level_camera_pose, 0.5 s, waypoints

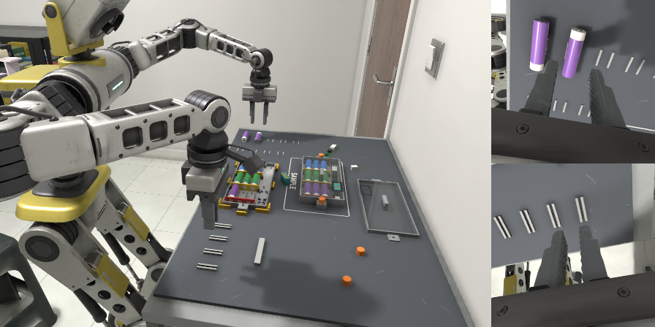R -59 396 548, 0 100 1, -18 1 -98, 15. L 51 434 1184, -1 100 0, 98 1 -18, 32. Base. Camera 516, 1 45 89, 100 -1 0
R485599387500600501482501402015 L513608546499600500598501482032 B500500500

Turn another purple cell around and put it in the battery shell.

R485599387500600500482501402015 L513612548499600500598501482032 B499500500
